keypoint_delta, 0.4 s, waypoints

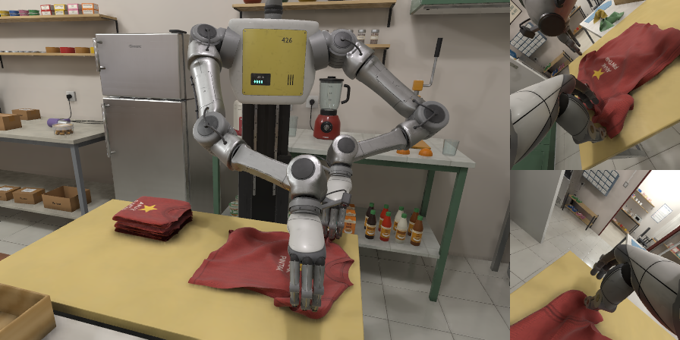R 112 408 504, -2 99 -11, -13 -11 -99, 46, tips 13 20 134, 25 81 136, 7 82 136, -11 82 131. L 219 431 808, 0 100 0, 27 0 96, 52, tips 13 -17 134, 25 -85 135, 6 -85 135, -11 -85 132. Base. Camera 472, 1 31 95, 100 -2 0

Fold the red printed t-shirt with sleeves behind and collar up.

R417448613496495523509507521t500500500i500500500m500499500 L503449487502500505499501496t500500500i500500500m500500500r500500500 B500500500
